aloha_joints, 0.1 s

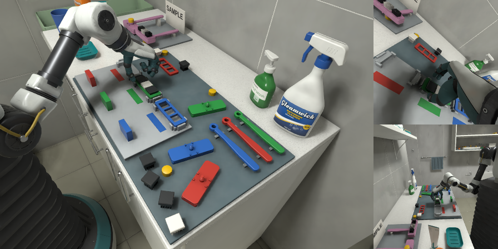R joints 9 5 113 -11 -88 24, 457 -296 65, 0 0 -100, 90 -44 0, 47, tips 15 16 124, 24 78 125, 6 78 125, -10 40 66, -21 39 59. Torso joints 449. Base. Camera -45 -690 485, 64 29 -71, 45 -89 4
[0.155, 0.086, 1.978, -0.192, -1.544, 0.420, 0.49, 0.015, 0.016, 0.124, 0.024, 0.078, 0.125, 0.006, 0.078, 0.125, -0.010, 0.040, 0.066, -0.021, 0.039, 0.059, 0.449, 0.000, 0.000, 0.000]

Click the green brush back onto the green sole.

[0.149, 0.245, 2.018, 0.020, -1.557, 0.385, 0.50, 0.015, 0.015, 0.124, 0.024, 0.078, 0.125, 0.006, 0.078, 0.125, -0.010, 0.040, 0.066, -0.021, 0.039, 0.059, 0.449, 0.000, 0.000, 0.000]
